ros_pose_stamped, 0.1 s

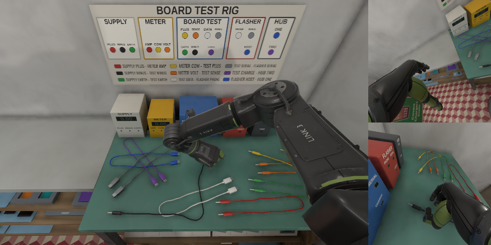R 465 -258 28, 34 -29 -90, -65 -76 0, 9, tips 17 29 106, 18 65 108, 7 43 75, -10 40 66, -22 39 60. L 332 327 258, 0 0 -100, -100 0 0, 96, tips 15 12 123, 21 -106 124, 4 -106 125, -13 -107 122, -28 -104 102. Base. Head -19 42. Camera 102 -25 585, 70 -24 -67, -32 -95 0
right_pose: {position: {x: 0.4653, y: -0.2583, z: 0.0280}, orientation: {x: 0.913, y: -0.337, z: 0.214, w: 0.078}}
right_gripper: {position: 0.0094}
right_thumb: {thumb_x: 0.0174, thumb_y: 0.0295, thumb_z: 0.1064}
right_index: {index_x: 0.0175, index_y: 0.0648, index_z: 0.1076}
right_middle: {middle_x: 0.0067, middle_y: 0.0431, middle_z: 0.0746}
right_ring: {ring_x: -0.0101, ring_y: 0.0400, ring_z: 0.0661}
right_little: {little_x: -0.0217, little_y: 0.0392, little_z: 0.0597}
left_pose: {position: {x: 0.3323, y: 0.3274, z: 0.2582}, orientation: {x: 0.707, y: -0.707, z: 0.001, w: 0.002}}
left_gripper: {position: 0.0960}
left_thumb: {thumb_x: 0.0150, thumb_y: 0.0120, thumb_z: 0.1231}
left_index: {index_x: 0.0211, index_y: -0.1057, index_z: 0.1242}
left_middle: {middle_x: 0.0040, middle_y: -0.1062, middle_z: 0.1253}
left_ring: {ring_x: -0.0125, ring_y: -0.1069, ring_z: 0.1215}
left_little: {little_x: -0.0281, little_y: -0.1044, little_z: 0.1022}
base: {forward: 0.0000, left: 0.0000, turn_left: 0.000}
head: {pan: -0.328, tilt: 0.736}

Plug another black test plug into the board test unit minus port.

right_pose: {position: {x: 0.4686, y: -0.2598, z: 0.0256}, orientation: {x: 0.913, y: -0.338, z: 0.214, w: 0.078}}
right_gripper: {position: 0.0095}
right_thumb: {thumb_x: 0.0174, thumb_y: 0.0294, thumb_z: 0.1064}
right_index: {index_x: 0.0178, index_y: 0.0644, index_z: 0.1073}
right_middle: {middle_x: 0.0066, middle_y: 0.0431, middle_z: 0.0748}
right_ring: {ring_x: -0.0102, ring_y: 0.0400, ring_z: 0.0666}
right_little: {little_x: -0.0214, little_y: 0.0394, little_z: 0.0594}
left_pose: {position: {x: 0.3323, y: 0.3275, z: 0.2581}, orientation: {x: 0.707, y: -0.707, z: 0.000, w: 0.002}}
